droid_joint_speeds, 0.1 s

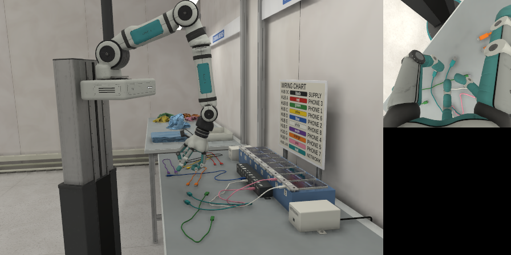R joints -7 60 114 -4 28 0, 375 29 974, -37 -7 -93, 91 17 -37, 30, tips 0 -23 132, 112 -36 130, 13 19 132, -13 19 132, -112 -36 130. Torso joints 994. Base. Camera 767 -1270 1366, -27 95 -16, 96 27 -3

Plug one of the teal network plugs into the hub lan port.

[0.40, 0.03, -0.07, 0.79, 0.08, 0.20, 0.81, 0.000, 0.000, 0.000, 0.000, 0.000, 0.000, 0.000, 0.000, 0.000, 0.000, 0.000, 0.000, 0.000, 0.000, 0.000, 0.000, 0.000, 0.000, 0.00]
